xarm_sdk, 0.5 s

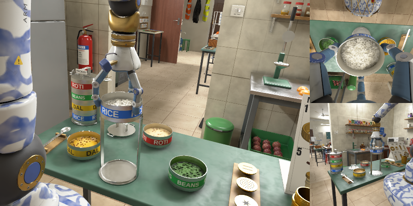R 411 12 231, 0 0 -100, 43 90 0, 104, tips 0 -63 147, 51 28 147, -51 28 147. Base. Camera -127 -288 474, 87 33 -37, 39 -92 9
arm.set_servo_cartesian([410.8, 12.3, 230.7, -179.8, 0.1, 154.8])
arm.set_gripper_position(621)
arm.move_thumb(0.0, -62.9, 147.3)
arm.move_index(51.1, 28.4, 146.9)
arm.move_middle(-50.9, 28.3, 146.9)
base.move(0.0, 0.0, 0.0)

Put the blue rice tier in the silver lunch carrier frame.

arm.set_servo_cartesian([409.9, 13.1, 142.3, -179.8, 0.2, 154.7])
arm.set_gripper_position(532)
arm.move_thumb(0.0, -53.4, 147.6)
arm.move_index(33.5, 19.6, 146.0)
arm.move_middle(-33.0, 21.0, 145.9)
base.move(-0.1, 0.0, 0.0)
